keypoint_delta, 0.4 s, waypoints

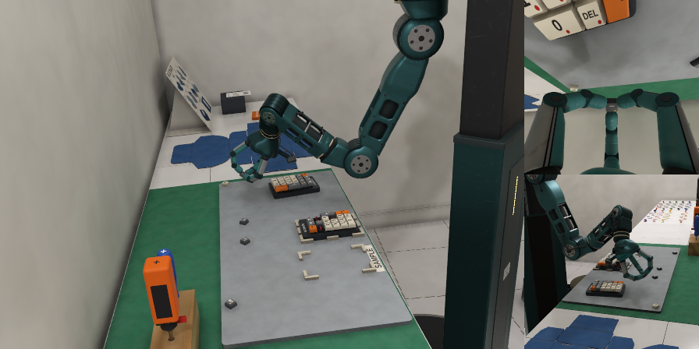R -110 584 1364, -60 80 1, -45 -33 -83, 17, tips 0 -17 137, 15 9 137, -14 8 136. Base. Camera 663, -4 39 92, 100 9 0

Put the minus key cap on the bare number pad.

R558524463435440487445428537t500504497i492495495m506497497 B500500500
